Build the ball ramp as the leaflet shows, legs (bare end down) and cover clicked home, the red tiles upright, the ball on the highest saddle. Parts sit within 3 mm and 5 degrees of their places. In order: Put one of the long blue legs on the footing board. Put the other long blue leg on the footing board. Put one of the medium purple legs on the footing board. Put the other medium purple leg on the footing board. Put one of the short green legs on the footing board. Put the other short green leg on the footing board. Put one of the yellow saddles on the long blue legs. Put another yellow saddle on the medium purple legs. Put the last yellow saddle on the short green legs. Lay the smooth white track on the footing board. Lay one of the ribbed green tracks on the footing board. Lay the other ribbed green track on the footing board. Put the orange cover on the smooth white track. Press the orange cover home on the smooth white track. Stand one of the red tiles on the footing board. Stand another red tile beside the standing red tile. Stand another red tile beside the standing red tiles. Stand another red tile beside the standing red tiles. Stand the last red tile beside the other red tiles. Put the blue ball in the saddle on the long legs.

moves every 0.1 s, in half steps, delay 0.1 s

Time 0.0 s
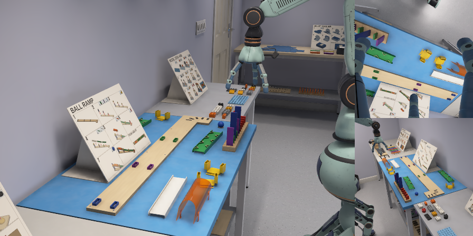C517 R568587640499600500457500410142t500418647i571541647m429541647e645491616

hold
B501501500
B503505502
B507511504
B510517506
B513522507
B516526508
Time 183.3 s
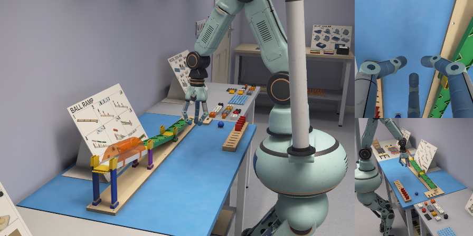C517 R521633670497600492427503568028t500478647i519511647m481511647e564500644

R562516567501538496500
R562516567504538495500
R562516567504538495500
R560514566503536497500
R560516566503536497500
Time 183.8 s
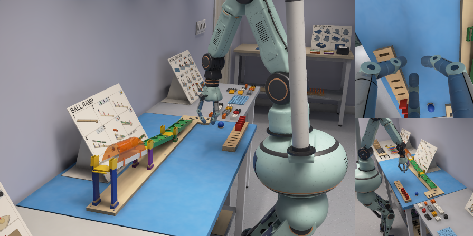C517 R538637688497600495456503590028t500478647i519511647m481511647e566501653

R560516566503538497500
R562516567503538497500
R562516567503538497500
R560516566503536497500
R561516564503536497500
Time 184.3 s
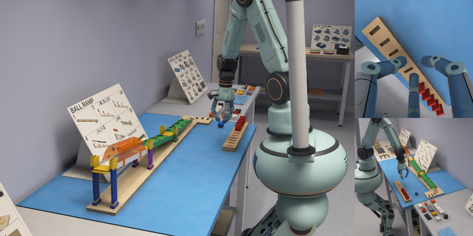C517 R555641707498600497490502599028t500478647i519511647m481511647e570505665

R561516564503536497500
R559514563503536497500
R554514559503534497500
R542512546503526497500
R529508530503518499500
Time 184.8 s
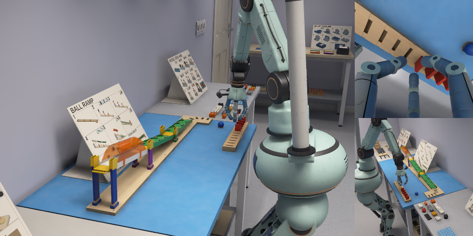C517 R571645724499600500523501597028t500478647i519511647m481511647e576510677

R513502516
R505500504
R500500500
hold
R500502500
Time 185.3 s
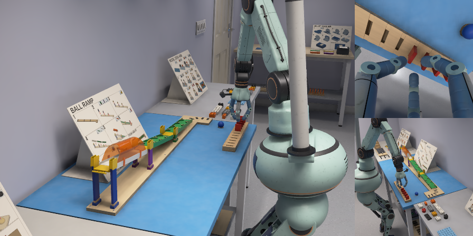C517 R575646728499600501531499595028t500478647i519511647m481511647e578512680

R498516499
R498532499498500499500
R498536499
R500530500
R501518498
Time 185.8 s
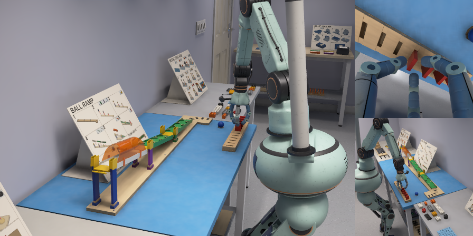C517 R575652728500600500531500595028t500478647i519511647m481511647e577515683

hold
hold
Rt500505500i495497500m505497500
hold
Rt500505500
Rt500505500i495497500m505497500
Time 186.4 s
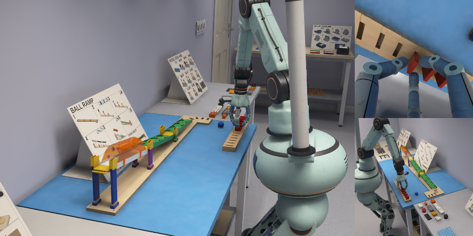C517 R575654728500600500531500595021t500482647i516509647m484509647e576516685

Rt500505500i495497500m505497500
Rt500505500i495497500m505497500
Rt500500499i495497500
Rt500500499i494496499m500499499
Ri494496499
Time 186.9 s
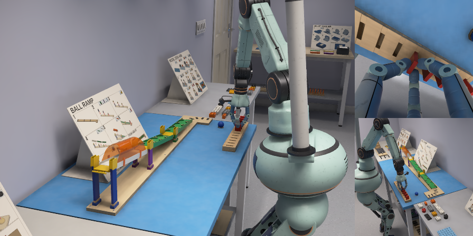C517 R575654728500600500531500595010t500486647i511507648m489507648e576516685

Ri497498498m502498499
Rt500505498i495496496m506496497
hold
Ri497497498m504497498
hold
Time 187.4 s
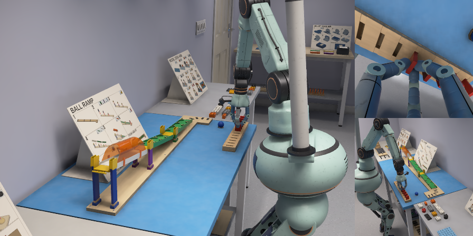C517 R575654728500600500531500595006t500485647i506505646m492505646e576516685

hold
R497478501
R491458507
R468454528
R444462551498500499500
R427478566i498496498m502497499
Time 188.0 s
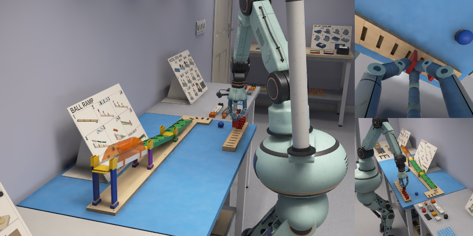C517 R570646732500600500531500595006t500485647i506505646m492505646e576513681

R419494572
R416502573
R418502573
R416502573
R416502573501500503500
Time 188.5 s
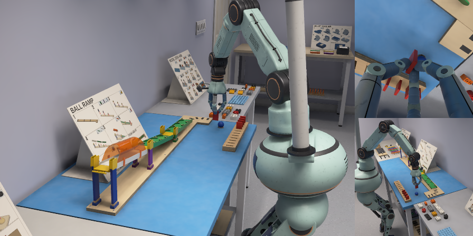C517 R548644751500600499531501595006t500485647i506505646m492505646e567523688

R416502573
R416504573499500502500i497497498m503498498
R421510570
R431516563
R450518547
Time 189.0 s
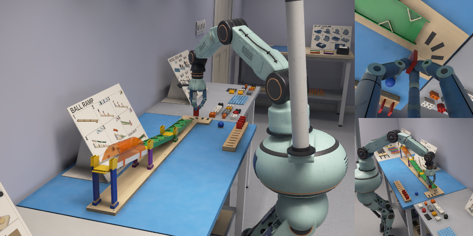C517 R526645770500600498531502595006t500485647i506505646m492505646e558544698

R467520530
R481514516
R490508509
R497504503501500503500
hold
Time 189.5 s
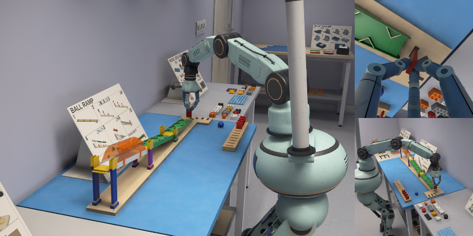C517 R519649776499600498531502595006t500485647i506505646m492505646e555559703

hold
hold
R500508504498500499500
R500514506496502500500
R500516504496502500500
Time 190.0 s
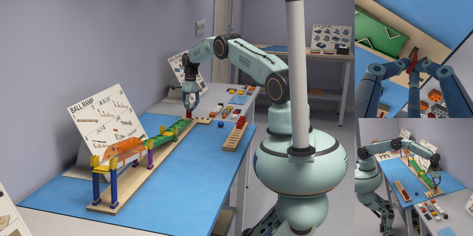C517 R519650777499600497531503595006t500485647i506505646m492505646e555560703

R501512503
R500508500
R500508500
hold
hold
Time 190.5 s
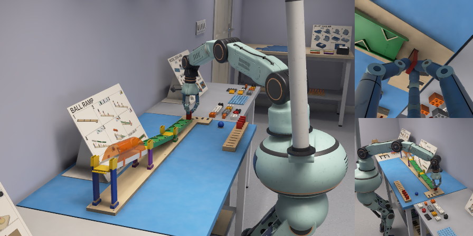C517 R519653777499600496532504595005t500485647i506505646m492505646e555565705

R501498498
R500496500
R502496501499502497500
R502500501498504495500
R500504500498504495500
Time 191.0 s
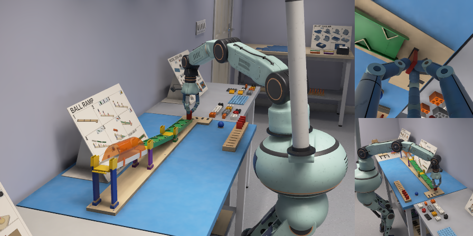C517 R519652777500600495533504594005t500485647i506505646m492505646e555565705

R500506500
R500506500
R500506500
hold
hold
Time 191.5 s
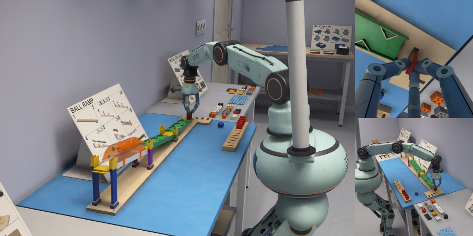C517 R519653777501600495534505594005t500485647i506505646m492505646e555567705

hold
R497496501500498500500m502497499
R497486501
R498482499500498500500
R498482499501498498500
R498488499
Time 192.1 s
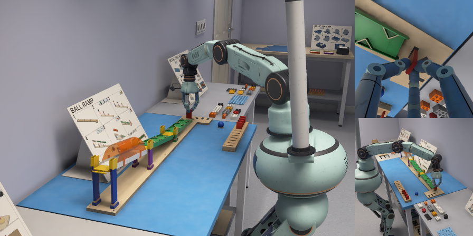C517 R519650777502600495533505594005t500485647i506505646m492505646e555566705

hold
hold
hold
R500510500500498500500
R502520501
R502522501
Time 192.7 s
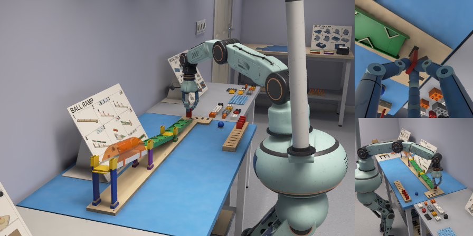C517 R519650777502600495532504595005t500485647i506505646m492505646e555566705

R500516500
Rm503498498
hold
hold
Rt500502499i499498499m502499499
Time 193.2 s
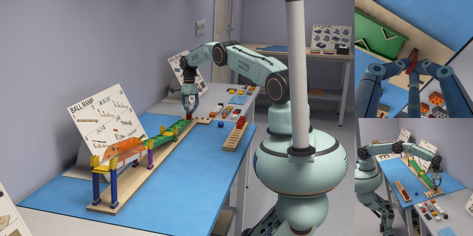C517 R519653777502600495532504595005t500485647i506505646m492505646e554568705

Rt500499500i500499500m500500501
Rt500498500i502501500m498501500
Rt500496500i504502500m496502500
hold
hold
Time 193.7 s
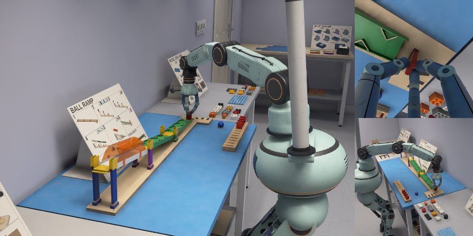C517 R519653777502600495532504595011t500482647i508506646m490507646e554568705

Rt500501500i505502501m497501501
Rt500502500i505502501m497501501
hold
hold
R500480500t500496500i505502500m495503500
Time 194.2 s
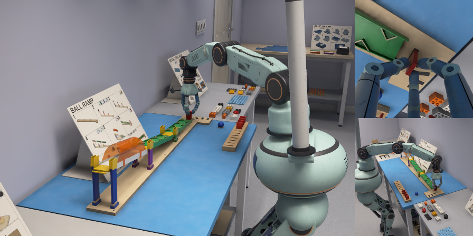C517 R519653777502600495532504595017t500483647i514509647m486508647e554568705

R505458498i505502500
R526446482502498501500
R550446466
R571466450502500501500
R583492440
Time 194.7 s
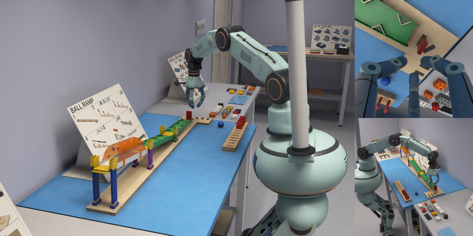C517 R526642772502600496531503595027t500479647i518511647m482511647e557552701

R589506436500500500500
R590508434500500500500
R590508434502500501500
R590510434
R592510435500500500500
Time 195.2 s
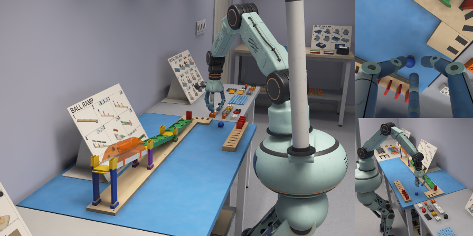C517 R550644755500600499531501595027t500479647i519511647m482511647e567528692

R591510436500500500500
R586508437
R578508442500500500500
R562506455
R541504471501500498500
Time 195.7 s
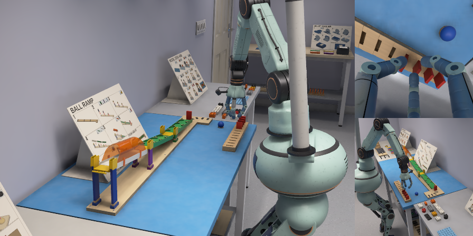C517 R573646739499600500531500595027t500479647i519511647m482511647e577517685

R521502484
hold
hold
hold
R500516500
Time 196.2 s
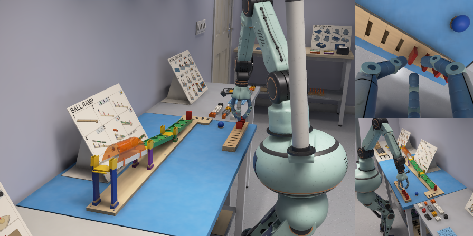C517 R578647736500600500531500595027t500479647i519511647m482511647e579515684

R500528500
R499532502
R499528502
R500516500
R501506498499500502500
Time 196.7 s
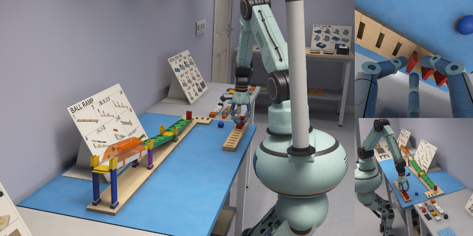C517 R577653736500600500531500595027t500479647i519511647m482511647e578519688

hold
Rt500506500i496497500m504497500
hold
Rt500506500i495497500m504497500
Rt500506500i495497500m505497500
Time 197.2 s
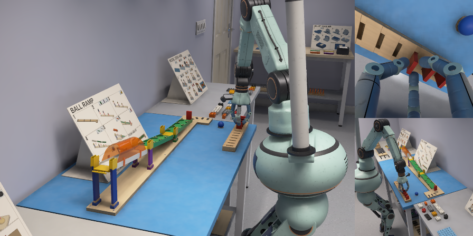C517 R578654736500600500531500595019t500484647i516509647m484509647e578519688

Rt500505500i495497500m505497500
Ri495497500m505497500
Rt500500499i500500499m506497499
Rm506496499
Rt500504498i497498498m502498498
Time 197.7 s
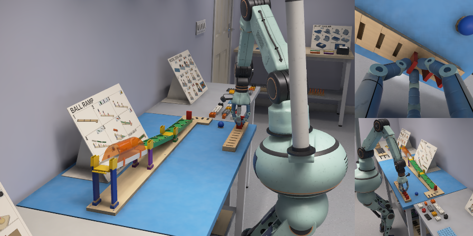C517 R578654736500600500531500595011t500486647i512507647m490507647e578519688

Rt500508498i493496498m503497498
hold
Rt500506498i496496498m503496498
hold
Ri499495498m503495497
hold
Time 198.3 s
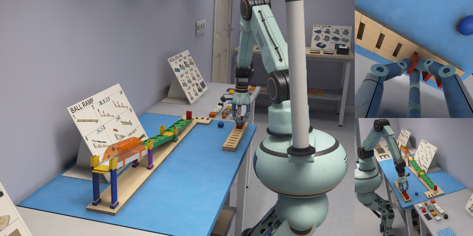C517 R578654736500600500531500595007t500487648i508507646m491507647e578519688

R500496500
R499480502m501495499
R493462506500502500500
R474454524500508500500
R449458545501514498500
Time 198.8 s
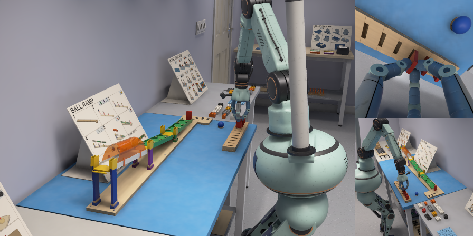C517 R576648737499600500532500595007t500487648i509506646m492506647e579517686

R430474559501520498500
R421490566500522500500
R419498572500522500500
R417502571500522500500
R418508569502522501500
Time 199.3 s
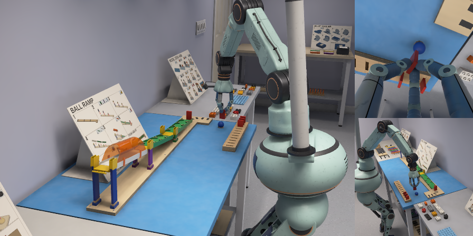C517 R556643754501600500550500587007t500487648i509506646m492506647e571523689

R418512569502524501500
R417516571502524501500
R420518570501522503500
R423518567501520503500
R432514560502518501500
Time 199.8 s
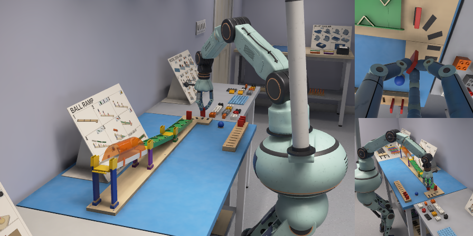C517 R534646773500600499567500574007t500487648i509506646m492506647e562543699

R449510545502514501500
R465508529502510501500
R480504518
R491502512502502501500
R496502505
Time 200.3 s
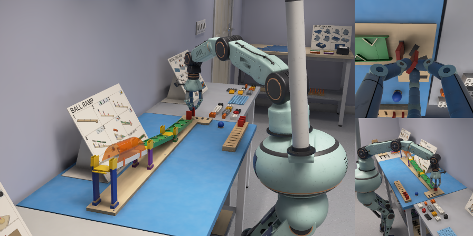C517 R523648782500600500574500567007t500487648i509506646m492506647e557562705

hold
R500500500
hold
R500500500499500502500
R502504501496500505500
R501510503493498508500
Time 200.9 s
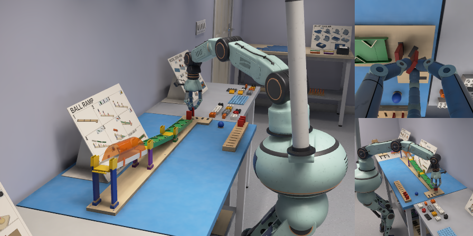C517 R523648782500600500574500567007t500487648i509506646m492506647e557563706

R501514503493498508500
R501514503494500504500
R500514500
R500512500
hold
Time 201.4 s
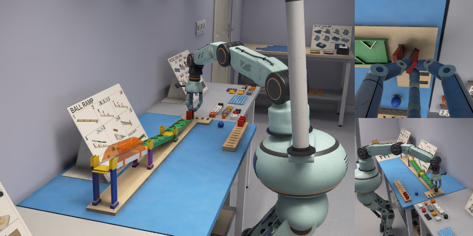C517 R523652782495600495574507567007t500487648i509506646m492506647e559569708

hold
Rt500505498i500497500m500497499
Rt500502499i500499500m500499500
Rt500499500i501501500m499501500
Rt500497500i503502500m497502500
Rt500495500i505502500m495502500
Rt500496499i506502500m494502500
Rt500498499i504501500
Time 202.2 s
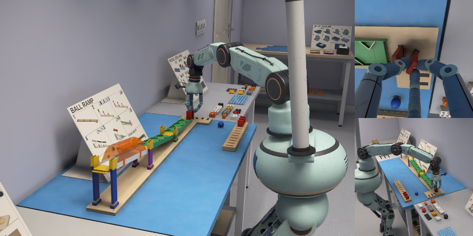C517 R523653782495600495574507567012t500484648i511508646m489508646e559570708

R500500500t500500499
Rm499500500
Rt500501500
hold
hold
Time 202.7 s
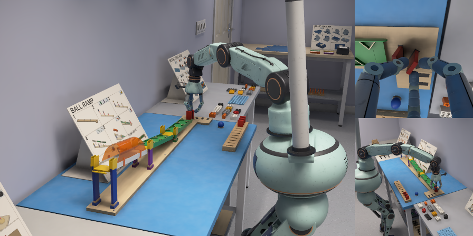C517 R523653782495600495574507567019t500482647i515509646m485509647e559570708

R501480498t500496500i504502501m496502500
R506462496500498500500
R531460480502492501500
R557468462502484501500
R576480448503480499500i501500500
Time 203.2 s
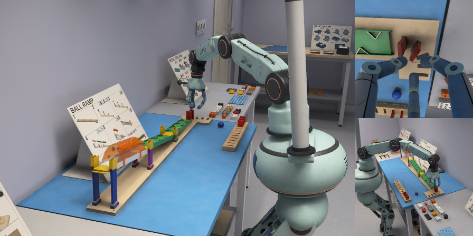C517 R527646779495600496571506570026t500479647i518511647m482511647e560560706

R582496442503480499500
R585502441501478498500
R585504441501478498500
R585504441501478496500
R585504441501478496500
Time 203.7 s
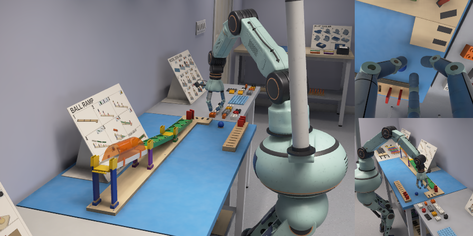C517 R550645764496600498555504583027t500479647i519511647m481511647e568534697

R587504441501478496500
R584504442501478498500
R579502445501478498500
R573502451501482498500
R556502461501486498500
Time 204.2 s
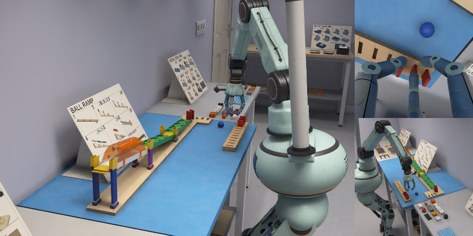C517 R573646749498600500537501593027t500479647i519511647m481511647e577522690

R538502474499490497500
R518502488499494497500
hold
R500500500
hold
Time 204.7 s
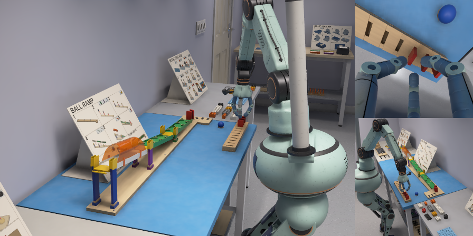C517 R580647744500600500531500595027t500479647i519511647m481511647e581518688

R500502500
R500514500
R500528500
R500532500
R500528500
R500516500
